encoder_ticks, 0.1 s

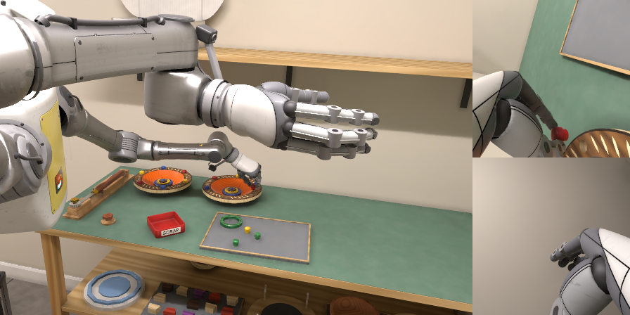R joints 14 118 11 128 -138 80 5, 552 -477 637, 100 -1 0, -1 -99 -13, 104, tips 9 -10 133, 25 112 135, 7 113 135, -11 113 131. L joints 28 47 -25 82 43 -44 -31, 759 463 98, 39 36 -85, -73 69 -4, 8, tips 16 -33 134, 17 -65 135, 7 -49 68, -11 -47 60. Torso joints 848. Base. Camera 285 -930 749, 26 90 -34, 96 -26 4
2206,3395,2170,3509,477,2955,2100,104,9,-10,133,25,112,135,7,113,135,-11,113,131,2370,2586,1761,2982,2541,1550,1698,8,16,-33,134,17,-65,135,7,-49,68,-11,-47,60,848,0,0,2048

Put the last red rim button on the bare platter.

2205,3395,2170,3509,477,2954,2101,104,9,-10,133,25,112,135,7,113,135,-11,113,131,2365,2590,1758,2957,2561,1575,1672,0,16,-44,131,19,-55,132,7,-49,68,-11,-47,60,848,0,0,2048
